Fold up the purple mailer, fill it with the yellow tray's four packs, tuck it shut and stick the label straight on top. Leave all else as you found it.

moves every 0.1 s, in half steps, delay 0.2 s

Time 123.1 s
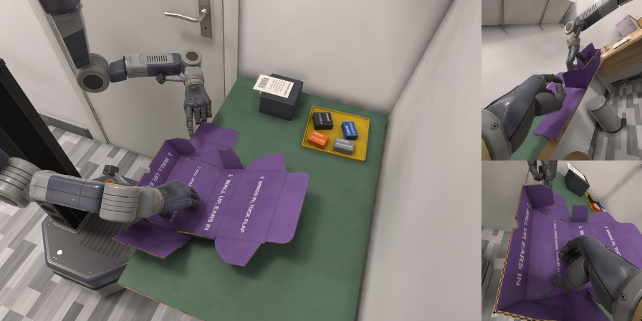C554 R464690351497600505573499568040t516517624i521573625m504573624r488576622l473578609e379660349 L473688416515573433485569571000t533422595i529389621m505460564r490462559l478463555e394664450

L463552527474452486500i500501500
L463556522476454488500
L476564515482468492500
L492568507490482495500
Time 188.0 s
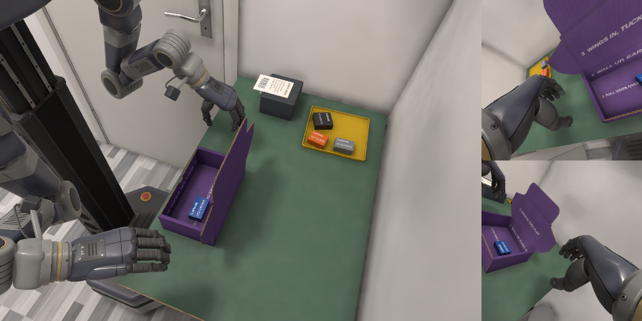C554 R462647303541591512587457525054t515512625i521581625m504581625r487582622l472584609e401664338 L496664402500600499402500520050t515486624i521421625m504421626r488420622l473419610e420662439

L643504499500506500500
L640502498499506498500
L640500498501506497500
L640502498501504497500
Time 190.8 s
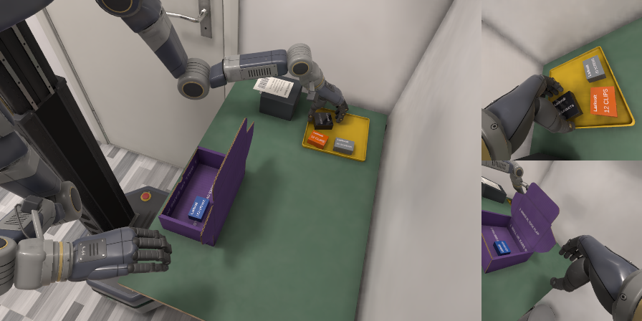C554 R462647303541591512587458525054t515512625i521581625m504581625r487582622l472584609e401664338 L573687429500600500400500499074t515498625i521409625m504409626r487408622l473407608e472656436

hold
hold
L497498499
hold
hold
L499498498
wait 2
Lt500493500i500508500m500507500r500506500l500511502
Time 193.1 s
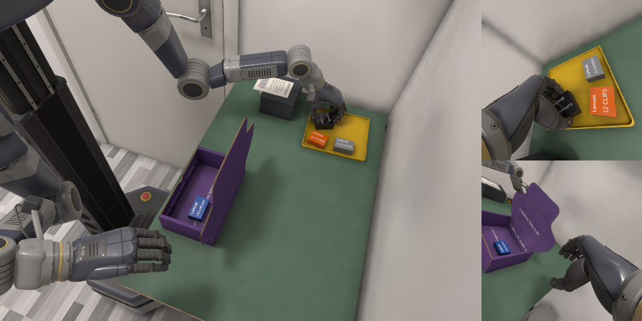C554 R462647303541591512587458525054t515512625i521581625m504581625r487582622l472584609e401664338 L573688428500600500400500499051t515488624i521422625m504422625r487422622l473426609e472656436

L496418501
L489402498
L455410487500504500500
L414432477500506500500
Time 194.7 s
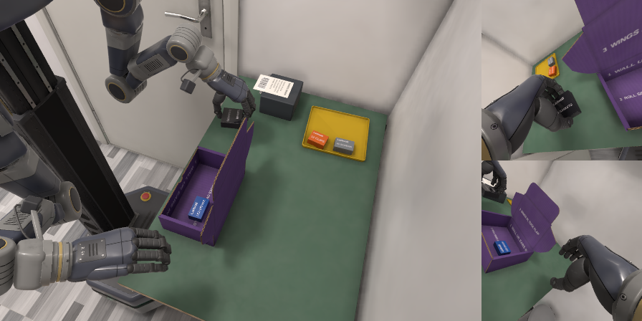C554 R462647303541591512587458525054t515512625i521581625m504581625r487582622l472584609e401664338 L497663405501600500401501517051t515488624i521422625m504422625r487422622l473426609e420662439

L477508372499518503500
L485514380499516503500
L489542414498510501500
L491570452498506501500
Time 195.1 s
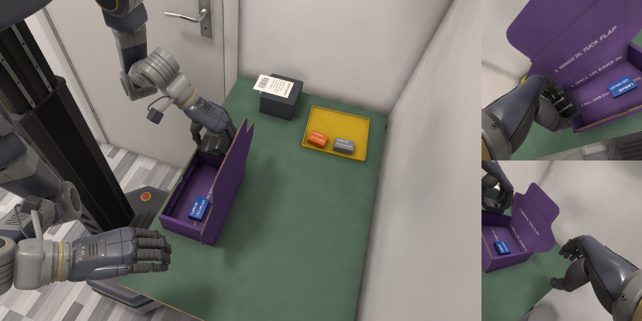C554 R462647303541591512587458525054t515512625i521581625m504581625r487582622l472584609e401664338 L487665379501600500404501529051t515488624i521422625m504422625r487422622l473426609e433664439

L494582483
L497582499
L500566504
L501542504
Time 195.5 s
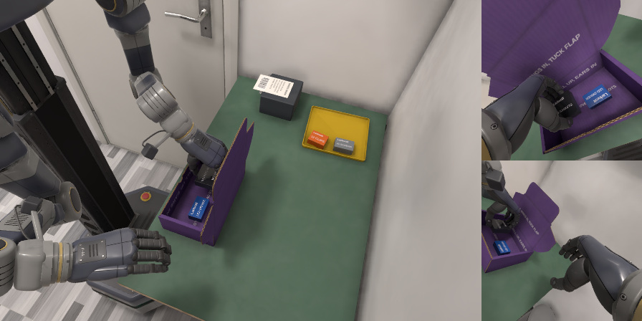C554 R462647303541591512587458525054t515512625i521581625m504581625r487582622l472584609e401664338 L486678365500600500406500534051t515488624i521422625m504422625r487422622l473426609e435664439

L501518502
hold
hold
hold
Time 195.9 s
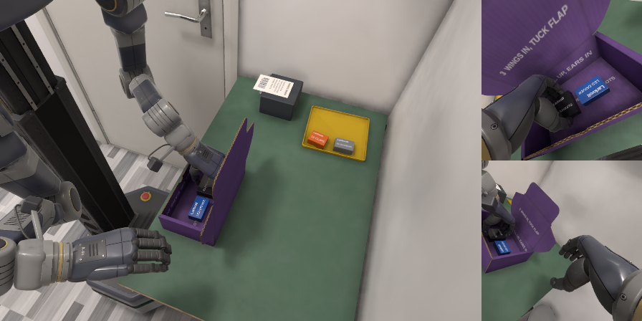C554 R462647303541591512587458525054t515512625i521581625m504581625r487582622l472584609e401664338 L486688365500600500406500534051t515488624i521422625m504422625r487422622l473426609e428663442

hold
L498500501t500494500i500503500m500502500
Lt500501500i500501500m500501500r500501500
Lt500501500i500498500m500498500r500498500l500498500
Lt500502500i500497500m500497500r500497500l500497500
Lt500503500i500496500m500496500r500495500l500495500
Lt500507500i500492500m500492500r500491500l500489500
Lt500504500l500487500
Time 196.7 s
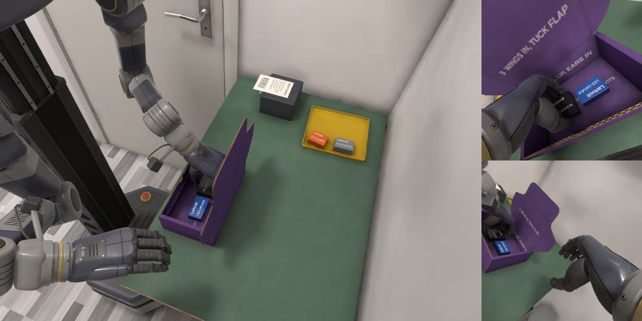C554 R462647303541591512587458525054t515512625i521581625m504581625r487582622l472584609e401664338 L486688365500600500406500534056t515490624i521420625m504420626r487420622l473424609e428663442

Ll500491500
hold
hold
hold
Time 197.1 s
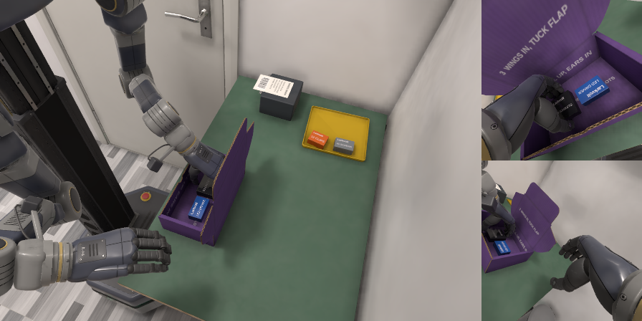C554 R462647303541591512587458525054t515512625i521581625m504581625r487582622l472584609e401664338 L486688365500600500406500534068t515495625i521412625m504412625r487412622l473410609e428663442

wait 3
L498482505
L495450508
L492420514
L491402522
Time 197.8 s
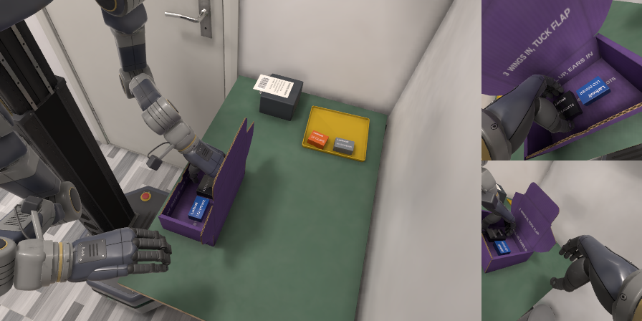C554 R462647303541591512587458525054t515512625i521581625m504581625r487582622l472584609e401664338 L486685366500600500406500534068t515495624i521412625m504412625r487412622l473410609e428663442

L499410554502496499500
L510440599501488502500
L522470633501480502500
L537488644500472500500e402482511
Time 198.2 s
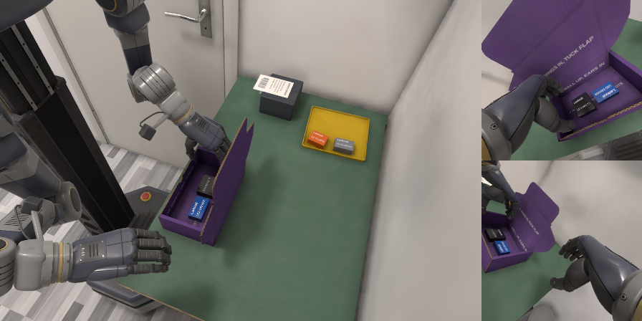C554 R462647302541591512587458525054t515512625i521581625m504581625r487582622l472584609e401664338 L485666375501600500405501532068t515495624i521412625m504412625r487412622l473410609e435664438

L564498625502462499500
L597502587502450499500
L623504550502442499500
L635506524502438499500
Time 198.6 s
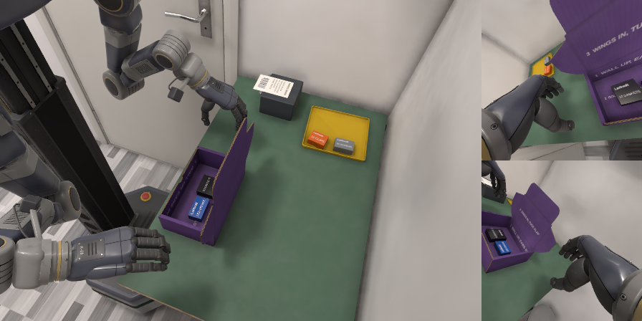C554 R461646303541591512587457525054t515512625i521581625m504581625r487582622l472584609e401664338 L496664403500600499400500508068t515495624i521412625m504412625r487412622l473410609e420662440

L637504512502438499500
L634502509499438498500
L631500508499438498500
L631502508501438497500
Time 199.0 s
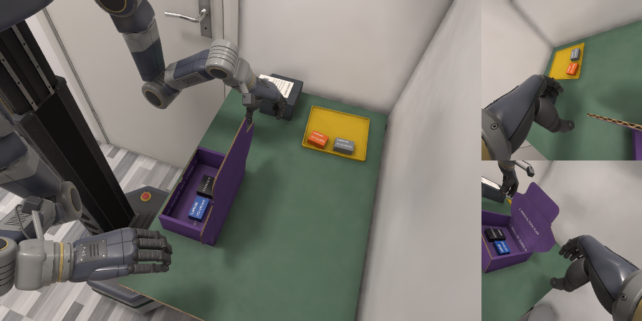C554 R462647303541591512587458525054t515512625i521581625m504581625r487582622l472584609e401664338 L526665408499600500407499462068t515495624i521412625m504412625r487412622l473410609e448663434

L627502508501442497500
L616502508499446498500
L600502505499452498500
L559502503501472497500
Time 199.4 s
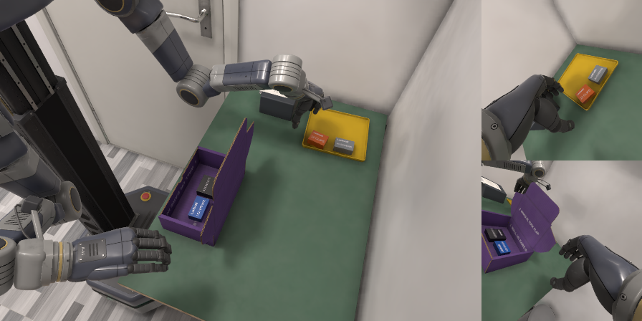C554 R462647303541591512587458525054t515512625i521581625m504581625r487582622l472584609e401664338 L555666410500600500434500425068t515495624i521412625m504412625r487412622l473410609e475654426

hold
hold
hold
L498500501500500500500
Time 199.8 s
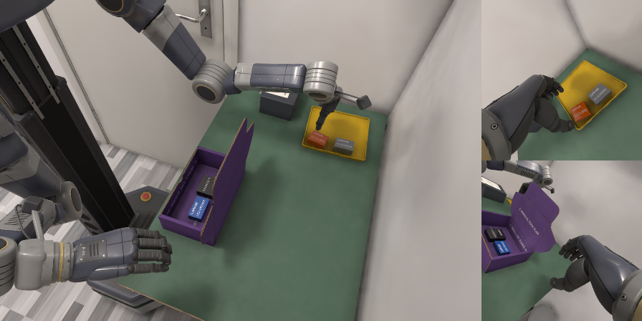C554 R462647303541591512587458525054t515512625i521581625m504581625r487582622l472584609e401664338 L566666410500600500448500415068t515495624i521412625m504412625r487412622l473410609e486644421

hold
L502520499t500495500i500505500m500505500r500505500l500504500
L505558496
L505580496l499503500
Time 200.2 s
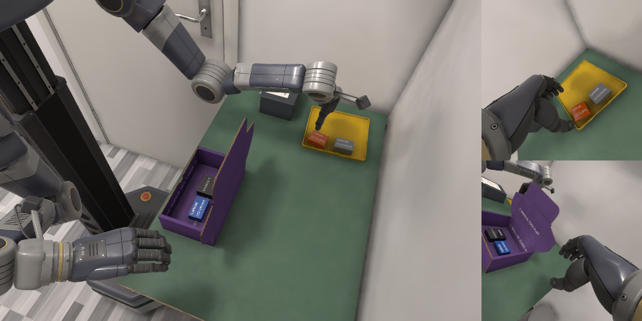C554 R462647303541591512587458525054t515512625i521581625m504581625r487582622l472584609e401664338 L566667410500600500448500415068t515495624i521412625m504412625r487412622l473410609e486645421

L502580499t500496500i500502500
L500564500t500499500i500501500
L498544501
L498524501
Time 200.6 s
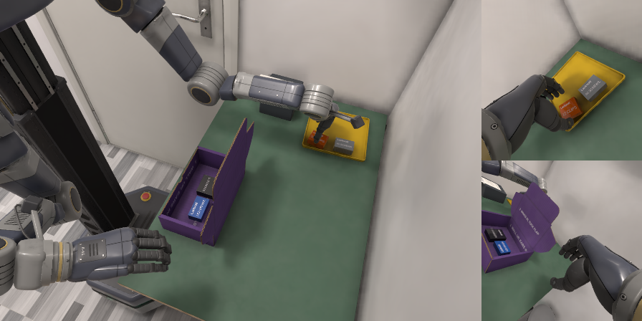C554 R462647303541591512587458525054t515512625i521581625m504581625r487582622l472584609e401664338 L567683410500600500448500415057t515489624i521417625m504417626r487416622l472414609e483647421

hold
hold
hold
hold
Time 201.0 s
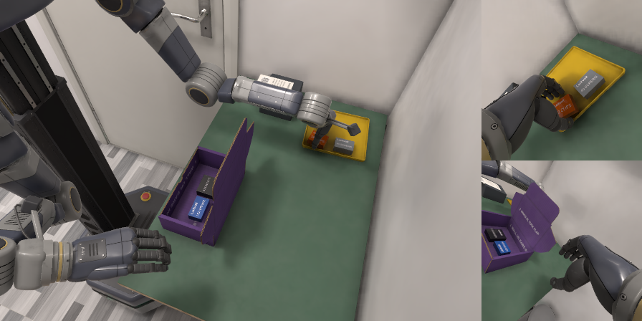C554 R462647303541591512587458525054t515512625i521581625m504581625r487582622l472584609e401664338 L567688410500600500448500415058t515490624i521417625m504417626r487416622l472414609e482648421

Lt500492500i500509500m500509500r500508500l500508500
Lt500488500i500512500m500512500r500512500l500512500
Lt500501500i500512500m500513500r500512500l500511500
Lt500501500i500508500m500508500r500509500l500508500
Lt500496499i500499499m500498499r500503500l500503500
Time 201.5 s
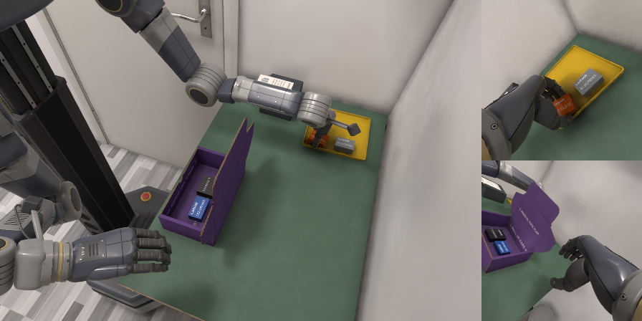C554 R462647303541591512587458525054t515512625i521581625m504581625r487582622l472584609e401664338 L567688410500600500448500415041t515483625i521427625m504426626r487426622l472424609e482648421

Lt501490499i500499499m500497499
Lt501487498i500501499m500498499
Lt500491499i500505500r501503499
Lt500490499i499508499m500504500l500503500
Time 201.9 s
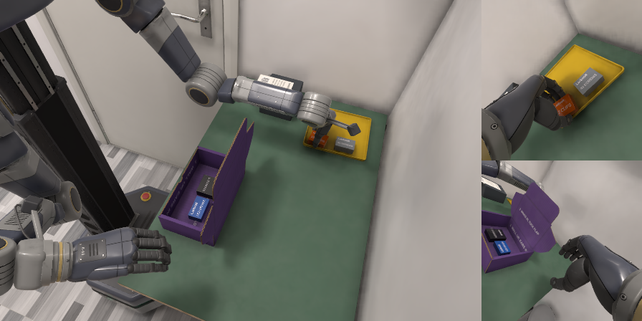C554 R462647303541591512587458525054t515512625i521581625m504581625r487582622l472584609e401664338 L567688410500600500448500415040t515482624i521428625m504428625r487430622l472429609e482648421

Lt500490499i499509499
Lt500489498l500503500
hold
Lt499489498i500508498
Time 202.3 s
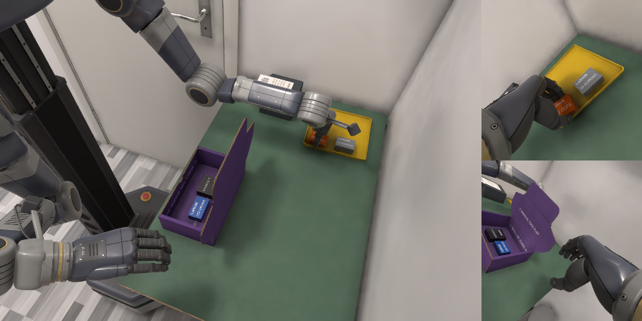C554 R462647303541591512587458525054t515512625i521581625m504581625r487582622l472584609e401664338 L567688410500600500448500415038t516482624i521429625m504429625r488431621l472431609e482648421

L498486501
L498464501
L498434501
L496406501500502500500e524482502
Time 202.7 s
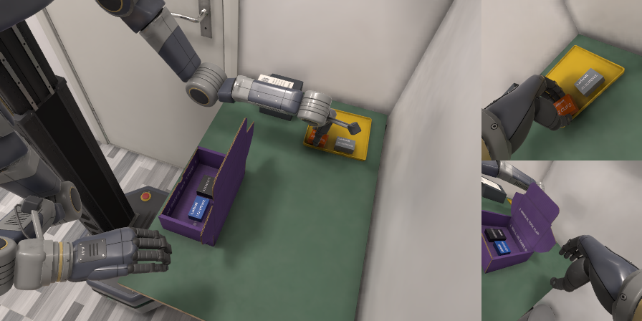C554 R462647303541591512587458525054t515512625i521581625m504581625r487582622l472584609e401664338 L567686410500600500448500415037t515482624i521430625m504430625r488431621l472432609e482648421

L474402499500512500500e509496512
L435424497500528500500
L401452497500542500500
L376478495501554502500
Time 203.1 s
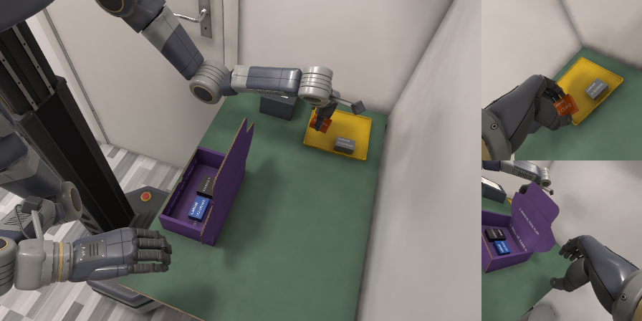C554 R462647303541591512587458525054t515512625i521581625m504581625r487582622l472584609e401664338 L563667409501600500442500418037t515482624i521430625m504430625r488431621l472432609e485646422

L361496495501562502500
L357504494501564502500
L359504493501564502500
L358504492501564502500
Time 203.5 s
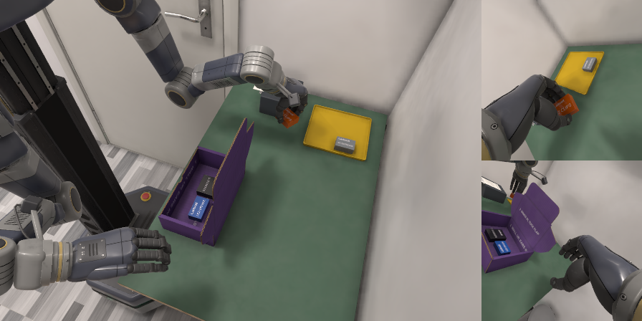C554 R462647303541591512587458525054t515512625i521581625m504581625r487582622l472584609e401664338 L536663408501600500414501449037t515482624i521430625m504430625r488431621l472432609e466658429

L358502487500562500500
L363502477500560500500
L376502455501556502500
L406504420499542503500
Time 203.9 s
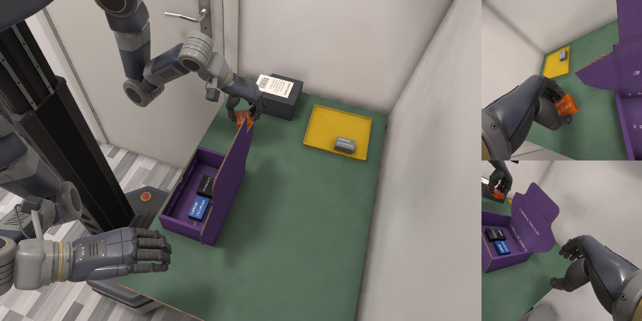C554 R462647303541591512587458525054t515512625i521581625m504581625r487582622l472584609e401664338 L505663405501600500400501494037t515482624i521430625m504430625r488431621l472432609e434664436

L437504389499530503500
L461504374501520502500i500507499m501503499r500502500
L472504369500512500500
L474504369498510501500
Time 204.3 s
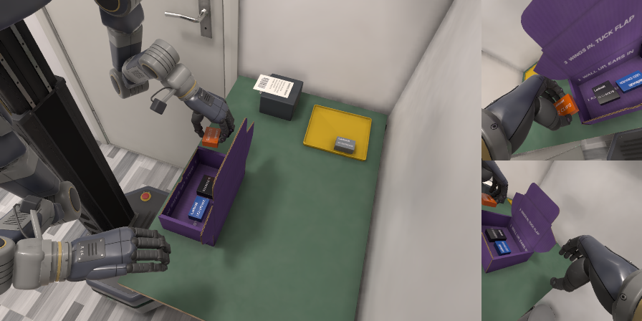C554 R462647303541591512587458525054t515512625i521581625m504581625r487582622l472584609e401664338 L486664386500600500403500524037t515482624i521430625m504430625r488431621l472432609e423662441

L474508373498510501500
L477520387498510501500r500503499
L482542413498508501500
L491566454
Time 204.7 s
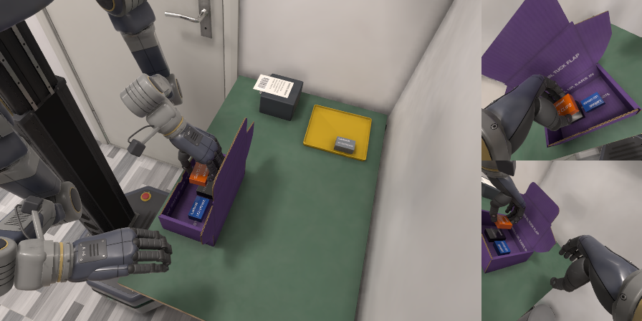C554 R462647303541591512587458525054t515512625i521581625m504581625r487582622l472584609e401664338 L481666358501600500405501532037t515482624i521430625m504430625r488431622l472432609e450663430

L497572486
L499558503498500501500
L500536504
hold
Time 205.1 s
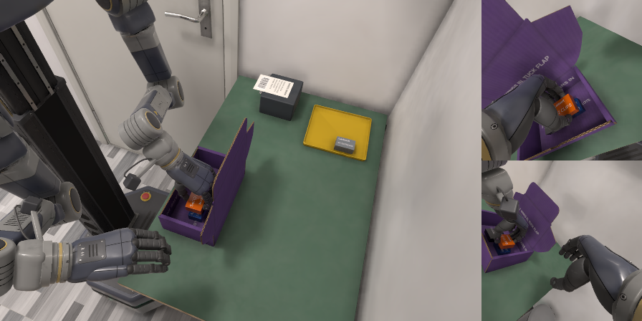C554 R462647303541591512587458525054t515512625i521581625m504581625r487582622l472584609e401664338 L479679348500600500406500534037t515482624i521430625m504430625r488431622l472432609e452662427

L501502502
hold
hold
hold
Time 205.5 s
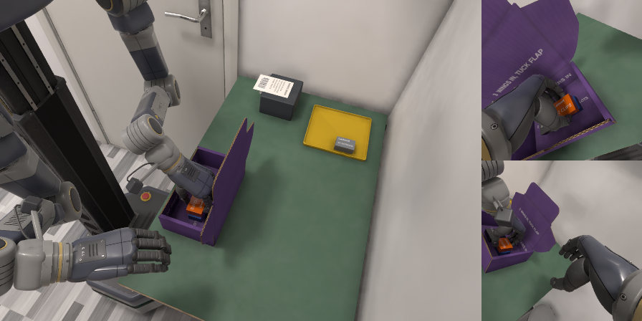C554 R462647303541591512587458525054t515512625i521581625m504581625r487582622l472584609e401664338 L479683349500600500406500534037t515482624i521430625m504430625r488431621l472432609e449663430

hold
L499500503
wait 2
L499500503t501490499i500505499r500502500
Lt500496500i500502500m500501500r500501500
Lt500501500i500499500m500499500r500499500l500499500
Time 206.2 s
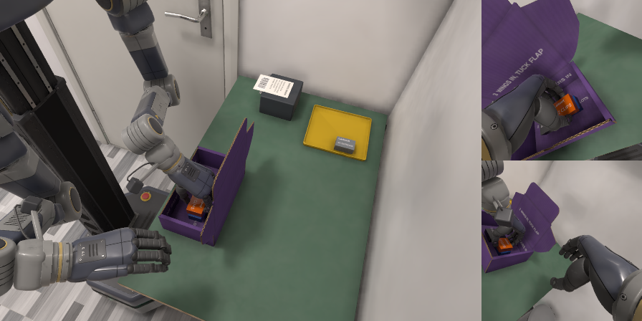C554 R462647303541591512587458525054t515512625i521581625m504581625r487582622l472584609e401664338 L479683349500600500406500534037t515482624i521430625m504430625r488431622l472432609e449663430

L499500503t500502500i500498500m500498500r500498500l500498500
Lt500503500i500497500m500497500r500497500l500496500
Lt500503500i500496500m500496500r500496500l500495500
Lt500504500i500492500m500492500r500491500l500488500
Lt500501500r500492500l500489500
hold
